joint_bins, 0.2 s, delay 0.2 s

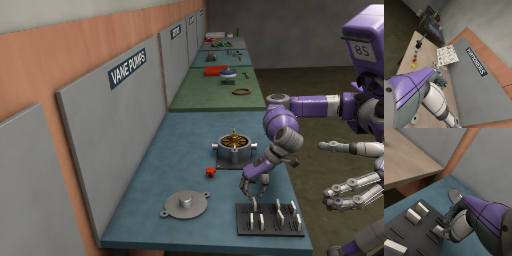R joints 117 17 -90 111 -131 88 -93, 493 60 70, 0 0 -100, 99 13 0, 14, tips 15 33 124, 24 61 126, 6 61 125, -10 40 66. L joints 114 110 -38 141 -112 80 -26, 400 406 397, 95 -20 -22, -13 -95 29, 96, tips 15 12 123, 21 -106 124, 4 -106 125, -13 -107 122. Torso joints 373. Base. Camera 572 873 698, 13 -90 -42, -99 -12 -6

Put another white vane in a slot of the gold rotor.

127 128 127 128 126 127 129 36 128 128 128 128 128 128 128 128 128 128 128 128 128 128 128 128 128 128 128 255 128 128 128 128 128 128 128 128 128 128 128 128 128 128 128 128
